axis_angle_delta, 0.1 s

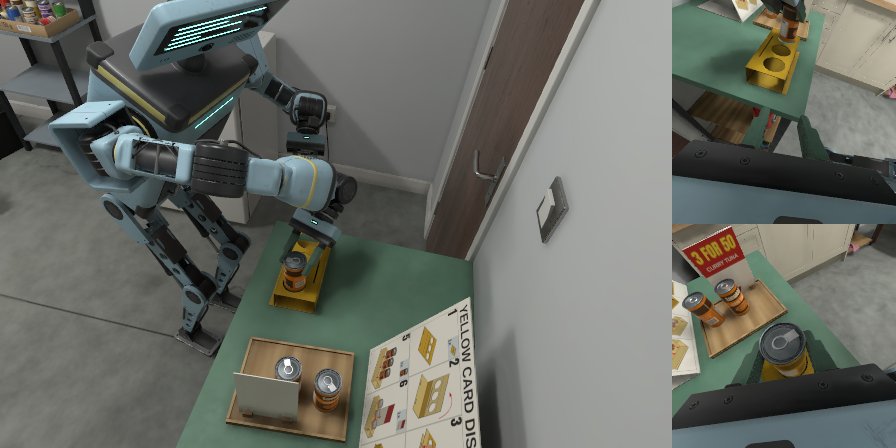R 517 -232 946, -13 -80 -59, -99 15 1, 53. L 385 81 937, 28 -80 -53, -94 -34 1, 40. Base. Camera 789 -795 1723, -22 67 -71, 92 39 8

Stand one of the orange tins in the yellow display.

right position: 0.0 0.0 -0.7; rotation: 0.38 -0.82 0.43 0.1; gripper: 4.3
left position: 0.0 -0.1 0.0
base: 0.0 0.0 0.0
